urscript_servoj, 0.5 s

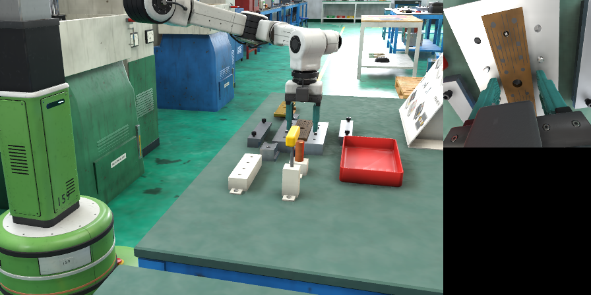R joints -60 77 95 105 -76 -88 43, 751 39 43, 0 0 -100, -100 -2 0, 60. Torso joints 392. Base. Camera 911 -1238 398, -28 91 -31, 96 29 -1
servoj([-1.0479, 1.3439, 1.6642, 1.8348, -1.3262, -1.5437, 0.7446])
rq_move(93)
set_torso([0.392])
set_base([0.000, 0.000, 0.0000])

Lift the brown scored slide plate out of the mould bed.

servoj([-1.0491, 1.3421, 1.6654, 1.8343, -1.3246, -1.5425, 0.7458])
rq_move(199)
set_base([0.000, 0.000, -0.0001])
